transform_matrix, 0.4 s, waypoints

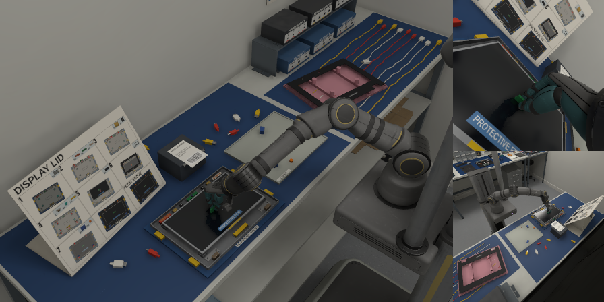R 454 427 44, 1 1 -100, 100 4 1, 0, tips 13 32 105, 18 44 105, 4 44 104. Base. Camera -203 1131 1169, 48 -55 -68, -76 -65 0
matrix: -0.037 0.999 0.014 0.454 0.999 0.037 0.008 0.427 0.007 0.014 -1.000 0.044; gripper: 0.000; thumb: 0.013 0.032 0.105; index: 0.018 0.044 0.105; middle: 0.004 0.044 0.104
base: 0.000 0.000 0.000

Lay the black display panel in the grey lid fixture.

matrix: -0.036 0.999 0.008 0.454 0.999 0.036 0.000 0.426 0.000 0.009 -1.000 0.039; thumb: 0.014 0.045 0.100; index: 0.017 0.036 0.102; middle: 0.004 0.039 0.102
